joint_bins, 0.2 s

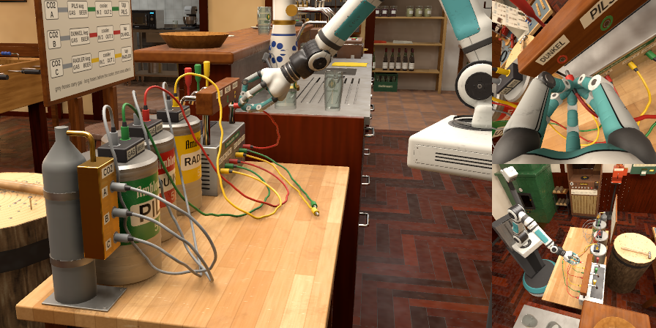R joints -7 17 121 130 18 41, 689 133 263, 75 32 -58, -54 -20 -82, 8, tips 0 -13 142, 11 -6 145, 10 7 145, -9 7 145, -11 -5 146. Torso joints 632. Base. Camera -279 1492 547, 56 -79 -27, -82 -58 0

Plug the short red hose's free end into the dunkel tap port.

127 131 123 126 126 131 0 128 128 128 128 128 128 128 128 128 128 128 128 128 128 128 128 128 128 128
